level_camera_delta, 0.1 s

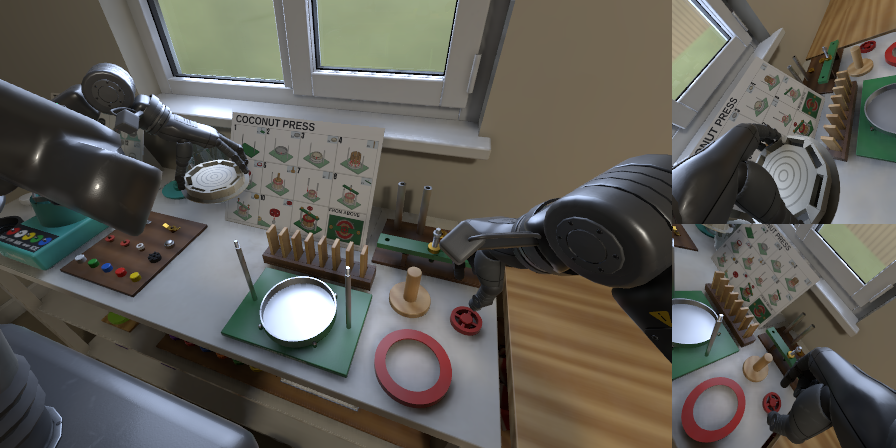R 165 330 262, 0 100 0, -10 0 100, 21, tips 15 22 124, 15 72 125, 6 43 74, -10 40 66, -21 39 60. L -271 327 563, 3 100 1, -91 3 -42, 96, tips 15 17 120, 21 -113 121, 4 -113 122, -13 -111 119, -28 -105 102. Base. Camera 1288, -2 64 77, 100 4 0

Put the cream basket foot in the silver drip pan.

R500500500500500500501t500499500i500500500m500501500r500500499l500500499 L518482480500500500500t496488503i499511503m500507502r502505502l500500500
